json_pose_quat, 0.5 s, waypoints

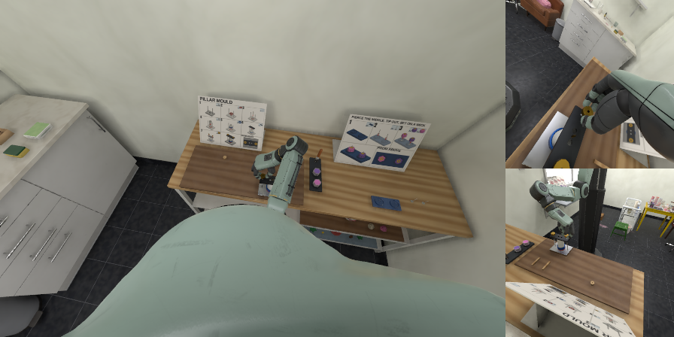R 531 -148 165, 0 0 -100, 30 95 0, 19, tips 19 36 148, 30 74 150, 8 74 149, -13 52 67. Camera 97 -13 979, 51 -10 -86, -19 -98 0
{"arm": {"position": [0.531, -0.148, 0.165], "rotation": [0.000, 0.153, 0.988, -0.001], "gripper": 0.019, "thumb": [0.019, 0.036, 0.148], "index": [0.030, 0.074, 0.150], "middle": [0.008, 0.074, 0.149], "ring": [-0.013, 0.052, 0.067]}}

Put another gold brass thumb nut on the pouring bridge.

{"arm": {"position": [0.530, -0.149, 0.162], "rotation": [0.000, 0.154, 0.988, -0.001], "gripper": 0.004, "thumb": [0.020, 0.050, 0.145], "index": [0.029, 0.066, 0.148], "middle": [0.008, 0.067, 0.147]}}
